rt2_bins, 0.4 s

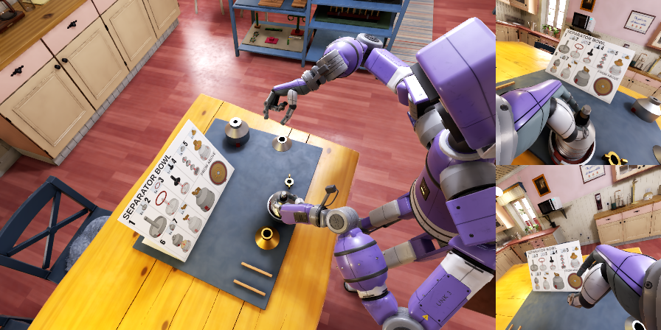R 493 -194 1227, 39 68 -62, 87 -50 0, 26, tips 15 18 124, 15 75 126, 7 44 74, -10 40 66. L 478 -9 1031, 22 -74 -64, -96 -27 -1, 20, tips 15 -21 124, 15 -69 126, 7 -44 67, -10 -42 59. Base. Camera 536 397 1874, 6 -55 -84, -100 2 -8

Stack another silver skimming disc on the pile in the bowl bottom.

0 128 128 128 128 128 128 186 128 128 128 128 128 128 128 128 128 128 128 128 128 128 123 128 128 128 241 128 128 128 128 128 128 128 128 128 128 128 128 128 128 128
